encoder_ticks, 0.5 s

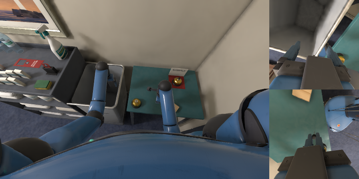R joints 1 -7 117 -1 -110 108, 380 -221 911, -1 -1 -100, -94 33 0, 14. L joints -9 21 85 0 -106 9, 554 144 928, 0 0 -100, 0 -100 0, 94. Torso joints 761. Base. Camera 95 -8 1668, 47 -5 -88, -12 -99 0
2054,1965,3384,2041,791,3281,14,1950,2286,3017,2048,841,2146,94,761,0,0,2048

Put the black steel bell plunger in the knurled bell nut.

1829,2051,3301,2047,789,3297,0,1950,2286,3017,2048,841,2146,94,761,0,0,2048
